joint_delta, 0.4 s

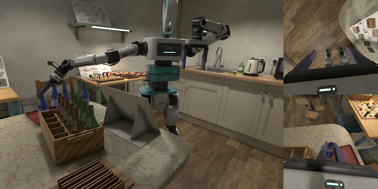R joints 79 38 106 73 133 47 -57, 224 -902 928, 18 -69 -71, -97 -26 0, 27. L joints 116 17 -94 87 -65 95 -109, 439 37 1129, 0 0 -100, 0 -100 0, 128. Torso joints 397. Base. Camera 1362 -559 1250, -92 27 -28, 27 96 4

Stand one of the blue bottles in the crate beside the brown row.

R572480403539442566529473 B500500500
